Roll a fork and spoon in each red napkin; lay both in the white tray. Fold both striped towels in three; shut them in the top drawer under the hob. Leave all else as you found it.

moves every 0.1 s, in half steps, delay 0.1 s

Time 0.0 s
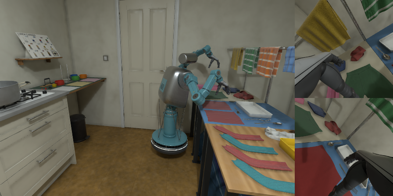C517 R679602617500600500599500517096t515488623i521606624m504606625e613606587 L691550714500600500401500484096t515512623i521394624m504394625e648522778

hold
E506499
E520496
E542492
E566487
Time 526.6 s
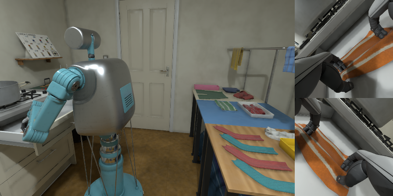C517 R315638537501600500402501518026t515530624i521570625m504573625e383583592 L306637494500600500599500483043t515483625i521424625m504425625e366601426

L502510500m500499501
L502510500
R502512500 Lm500499501
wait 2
R502504502e495494503 L502504500
R502494502 L502496500
R502482500 L502484500m500499501
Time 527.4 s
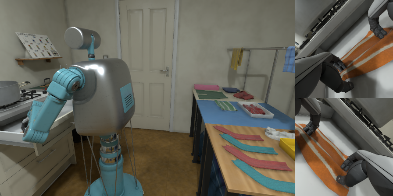C517 R315638537501600500402501518027t515530624i521571625m504573625e383582592 L307637494501600500599500483044t515483625i521424625m504424625e366602426

R502470500 L502472500e487490497
R504464499t500490500i500502500m500501500 L504464499
R504464499t500487500i500504500m500503500 L504464499
R504464499 L504466499m500501499
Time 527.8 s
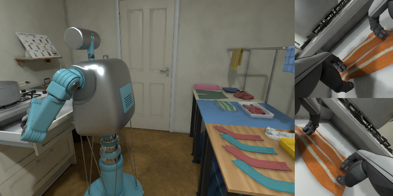C517 R315632537502600499402502518029t515529624i521572626m504573625e382580593 L307632494501600500598499483044t515483625i521424625m504423626e364600426

R506464499 L506466501
R510466498 L508468500
R510468498 L508470498
R508474498 L508474498
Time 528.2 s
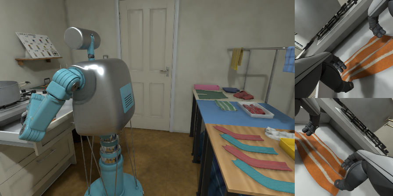C517 R317625537502600500402502518043t515518624i521576626m504576625e381578595 L309624493502600500598499483044t515483625i521424625m504424625e362599426

R506480499 L506482499
R504490499 L504490499
hold
hold
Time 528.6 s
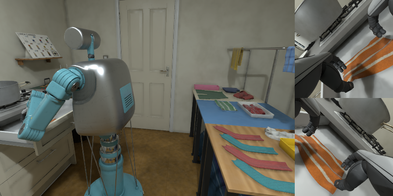C517 R318620537502600499402502518044t515517624i521576626m504576625e380576595 L310620493502600500598498483044t515483625i521424625m504424625e361599426

hold
L492506500t500498500i500501500
L482512500t500492499i500504500m500502500
L473520500t500497500i500501500m500501500
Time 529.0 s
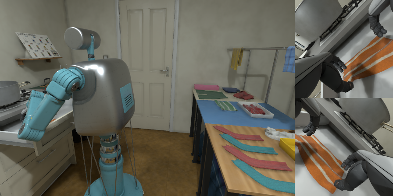C517 R318620537502600499402502518044t515517624i521576626m504576625e380576595 L309621493502600500598498483043t515482625i521424625m504424625e361599426

L469528501t500492499i500505500m500503500
L473536500t500503500i500499500m500501500
L479540499
L488544501i500498500m500499500
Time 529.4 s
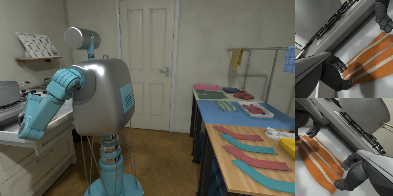C517 R318620537502600499402502518044t515517624i521576626m504576625e380576595 L303627493502600500598498483035t515477624i521427625m504426625e361598427

L494542501
L498536500
L500526500
L500514500
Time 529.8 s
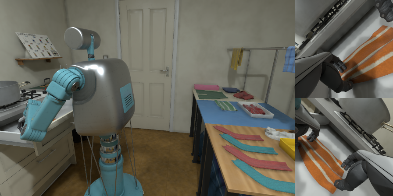C517 R318620537502600499402502518044t515517624i521576626m504576625e380576595 L302635493502600500598498483040t515481624i521426625m504425625e363600427

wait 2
Lt500497500i500502500m500502500
Lt500495500i500505500m500504500
Lm500504500
Lt500496500i500505500m500504500
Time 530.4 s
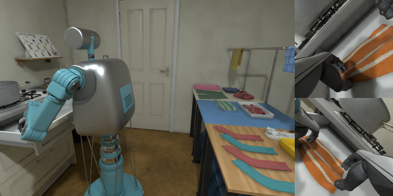C517 R318620537502600499402502518044t515517624i521576626m504576625e380576595 L302636493502600500598498483035t515478624i521428625m504428625e364600427

Lt500497500i500505500m500504500
Lt500497500i500505500m500504500
Lt500497500i500505500m500504500
Lt500496500i500505500m500504500
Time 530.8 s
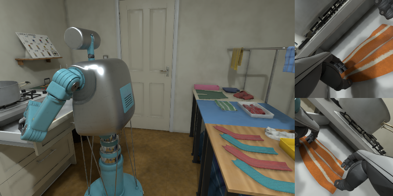C517 R318620537502600499402502518044t515517624i521576626m504576625e380576595 L302636493502600500598498483026t516474624i521434625m504433625e363600427

Li500505500m500504500
L500502500t500496500i500505500m500504500
Lt499496500i500505500m500505500
Lt499496500i500505500m500505500
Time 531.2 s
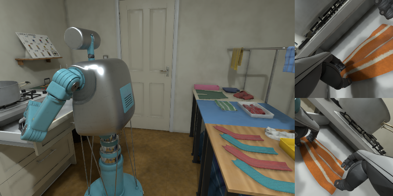C517 R318620537502600499402502518044t515517624i521576626m504576625e380576595 L302636493502600500598498483017t516471624i521440626m504437625e363600427

Lt499496500i500506500m500505500
Lt500495500i500506500m500505500
Lt500495500i500506500m500505500
Lt500494500i500507499m500505500
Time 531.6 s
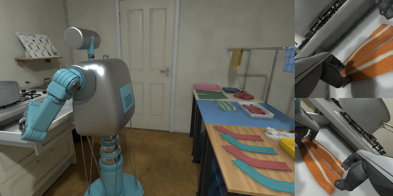C517 R318620537502600499402502518044t515517624i521576626m504576625e380576595 L302636493502600500598498483009t515467625i521445626m504442625e364600427

Lt500493500i500508498m500505500
Lt500493499m500506500
Lt500497499i500504499m500506499
Lm500507499
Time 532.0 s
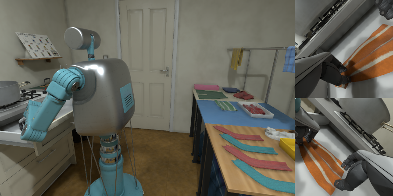C517 R318620537502600499402502518044t515517624i521576626m504576625e380576595 L302636493501600500598499483004t515466626i522449626m504447627e363600427

Lt500489497i499506498m501503498
Lt501482495i499510496m501504497
Lt502475492i498513494m501505496
Lt502475491i498515494m500507496
hold
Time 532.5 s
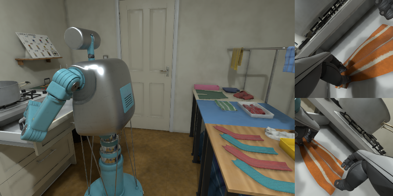C517 R318620537502600499402502518044t515517624i521576626m504576625e380576595 L302636493502600500598498483002t516465625i522449626m504448626e363600427

hold
Lt501475491i494513494
hold
hold
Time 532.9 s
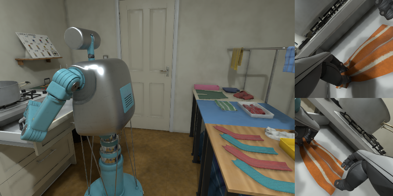C517 R318620537502600499402502518044t515517624i521576626m504576625e380576595 L302636493502600500598498483001t516466626i526452625m503449625e363600427

hold
hold
Li498515494
hold
hold
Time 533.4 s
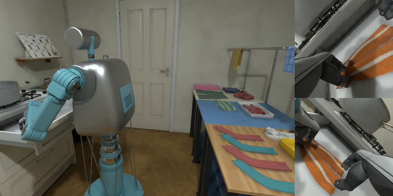C517 R318620537502600499402502518044t515517624i521576626m504576625e380576595 L302636493502600500598498483001t516465626i525450626m503449625e363600427

Li494512495
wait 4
L500498500
L500492500
L498484502
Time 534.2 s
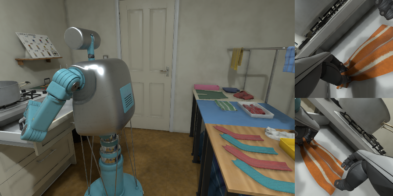C517 R318620537502600499402502518044t515517624i521576626m504576625e380576595 L302636493502600500598498483001t516466626i526452625m503449625e363600427

L498476502e487490499
L499474504
L499474504
L497474507
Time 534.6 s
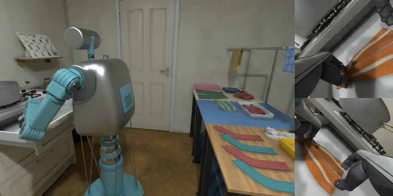C517 R318620537502600499402502518044t515517624i521576626m504576625e380576595 L301632493502600500599498483001t516466626i526452625m503449625e361599427

L497476507
L499482506
L499486504
L498492502
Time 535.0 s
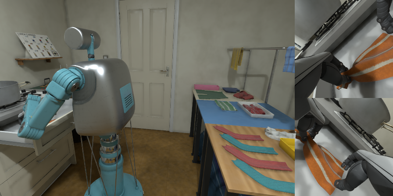C517 R318620537502600499402502518044t515517624i521576626m504576625e380576595 L301627495502600500598498483001t516466626i526452625m503449625e360598429

hold
hold
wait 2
L503504497
L507510496
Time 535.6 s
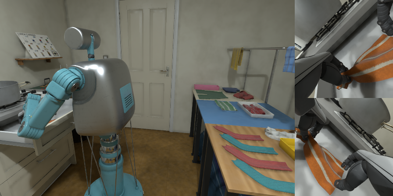C517 R318620537502600499402502518044t515517624i521576626m504576625e380576595 L301626495502600500598498483001t516466626i526452625m503449625e359597429

L509512496
L509512494
L509512494
L507512496
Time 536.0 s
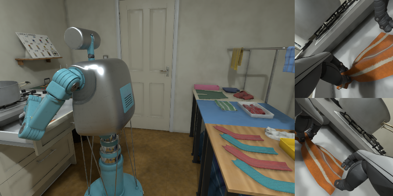C517 R318620537502600499402502518044t515517624i521576626m504576625e380576595 L303628494502600500598498483001t516466626i526452625m503449625e361598428

hold
L502502500
hold
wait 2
L500504500
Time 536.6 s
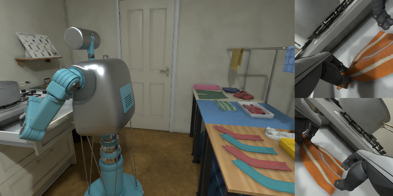C517 R318620537502600499402502518044t515517624i521576626m504576625e380576595 L304629494502600500598498483001t516466626i526452625m503449625e362599427

L498506500
L496510501
L494512501
L492512502
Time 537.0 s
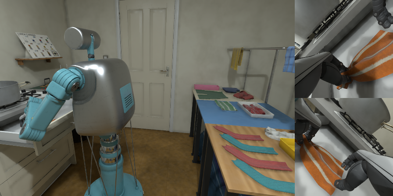C517 R318620537502600499402502518044t515517624i521576626m504576625e380576595 L303631494502600500598498483001t516466626i526452625m503449625e362599427

L492512502
L490510502
L490510502
L488508501
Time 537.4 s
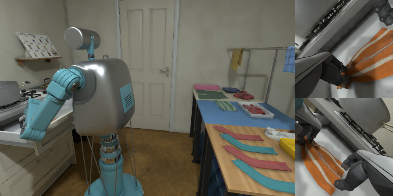C517 R318620537502600499402502518044t515517624i521576626m504576625e380576595 L301633494502600500598498483001t516466626i526452625m503449625e362599428

L488508501
L490506502
L492504502
hold
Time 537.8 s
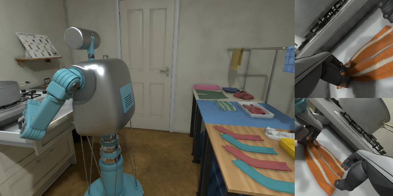C517 R318620537502600499402502518044t515517624i521576626m504576625e380576595 L299635495502600500598498483001t516466626i526452625m503449625e361599429

hold
hold
L498504500
L494508501
L492508502
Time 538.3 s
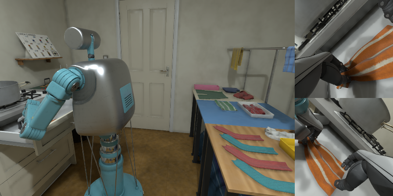C517 R318620537502600499402502518044t515517624i521576626m504576625e380576595 L299635495502600500598498483001t516466626i526452625m503449625e361599429

L490508502
L490510502
L492512500
L496512499
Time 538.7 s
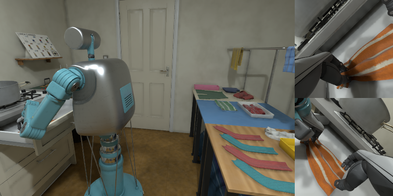C517 R318620537502600499402502518044t515517624i521576626m504576625e380576595 L297636495502600500598499483001t516466626i526452625m503449625e361599430

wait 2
L500508498
L502506500
L502504500
L500502500
L500502500
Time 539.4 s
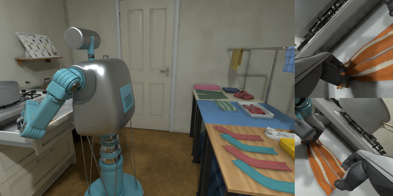C517 R318620537502600499402502518044t515517624i521576626m504576625e380576595 L296636495502600500598498483001t516466626i526452625m503449625e360599431

L500502500
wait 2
Lt501478492i494509496m501504497
L502502500t500491496i496499499m501495499
Lt500506499i498485501m501487500
Lt501511499i500480501m501486500
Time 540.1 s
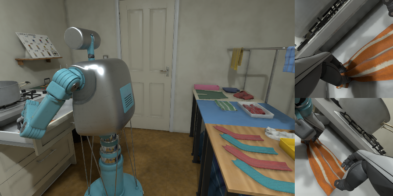C517 R318620537502600499402502518044t515517624i521576626m504576625e380576595 L296636495502600500598498483002t514466625i522451625m504446625e360598431

Lt502513500i499478500m500484501
Lt500509500i499486499m500491501
Lt500503500i499495499m500496500
hold
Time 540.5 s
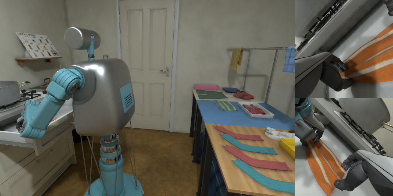C517 R318620537502600499402502518044t515517624i521576626m504576625e380576595 L296636495502600500598498483033t515477625i521429626m504430625e360599431

Li500501500
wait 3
L502502500
hold
hold
L502500500
hold
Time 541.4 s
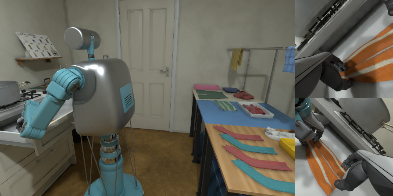C517 R318620537502600499402502518044t515517624i521576626m504576625e380576595 L297636495502600500598498483032t515477625i521430625m504430625e361599430

L502500500
L502500500
hold
hold
hold
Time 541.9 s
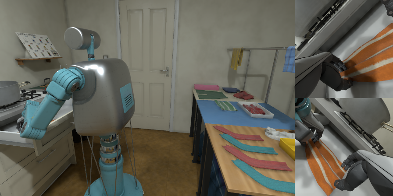C517 R318620537502600499402502518044t515517624i521576626m504576625e380576595 L297636495502600500598498483032t515477625i521430625m504430625e361599430

L500494500t500505500i500495500m500494500
L500486500t500508500i500492500m500492500
L498474500t500507500
L498468502
L499466506
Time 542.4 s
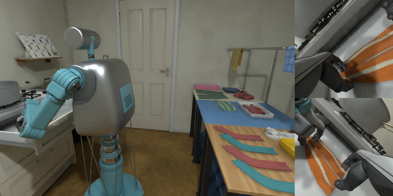C517 R318620537502600499402502518044t515517624i521576626m504576625e380576595 L297634495502600500598498483045t515483625i521423625m504423625e360598430

L500466510
L500470516
L501476522
L503484522
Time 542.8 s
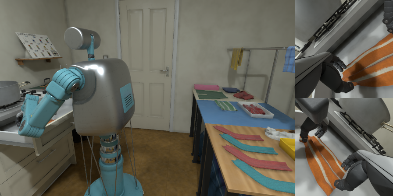C517 R318620537502600499402502518044t515517624i521576626m504576625e380576595 L297627497502600500598498483047t515484625i521422625m504422625e358597432

L502490518e490492510
L500494510
hold
hold
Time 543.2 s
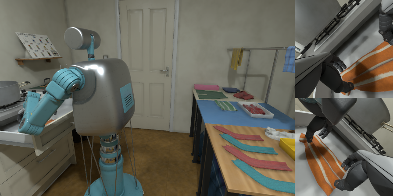C517 R318620537502600499402502518044t515517624i521576626m504576625e380576595 L297624501502600500598498483047t515484625i521422625m504422625e356595435

hold
L500508502
L501516504
L500524508
L500528510
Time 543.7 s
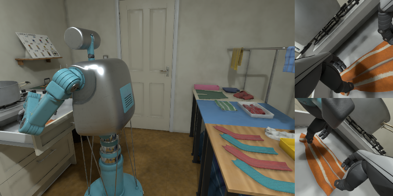C517 R318620537502600499402502518044t515517624i521576626m504576625e380576595 L297626501502600500598498483047t515484625i521422625m504422625e356596435

L500532508
L499532504
L500534502
L500532502
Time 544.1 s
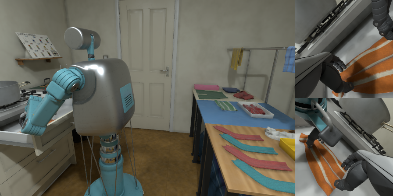C517 R318620537502600499402502518044t515517624i521576626m504576625e380576595 L297632503502600500598498483047t515484625i521422625m504422625e358597437

L500528500
L500518500
L500510500
hold
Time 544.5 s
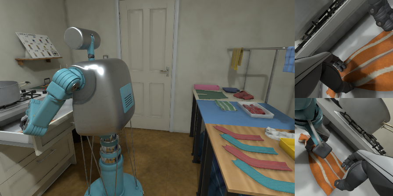C517 R318620537502600499402502518044t515517624i521576626m504576625e380576595 L297637503502600500598499483048t515485625i521422625m504422625e359598437

Lm500499501
hold
L502506500m500498501
Lt501505500i500494500m500492501
L504506499t501512500i500487500m500485501
L508506498t501520499i500479499m500477500
